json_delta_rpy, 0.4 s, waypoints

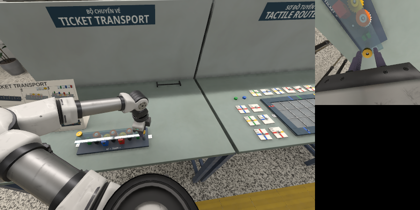R 604 23 912, 0 0 -100, 95 -31 0, 35. Base. Camera 250 -10 1474, 69 -9 -72, -12 -99 0

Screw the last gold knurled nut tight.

{"arm": {"position": {"x": 0.8, "y": 0.3, "z": 0.3}, "rotation": {"roll": 0.1, "pitch": -0.1, "yaw": 25.0}, "grip": 0.00}, "base": {"forward": 0.6, "left": 0.0, "turn_left": 0.0}}
